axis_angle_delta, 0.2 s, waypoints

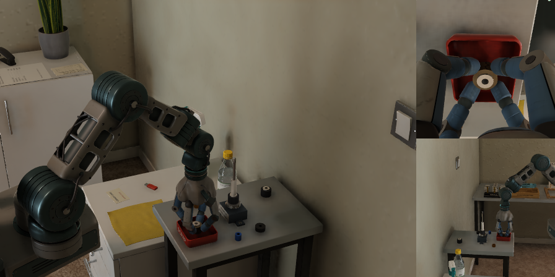R 409 -180 39, 0 0 -100, -41 91 0, 27, tips 0 -23 157, 22 0 156, 0 23 157, -24 0 157. Base. Camera -509 -1151 1028, 62 63 -47, 71 -70 1

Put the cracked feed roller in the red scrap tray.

position: 0.0 0.0 -0.8; rotation: -0.06 -0.63 -0.78 0.2; gripper: 1.2; thumb: 0.0 0.4 -0.2; index: -0.8 -0.2 -0.4; middle: 0.0 -0.9 -0.4; ring: 0.9 -0.2 -0.4
base: 0.0 0.0 0.0
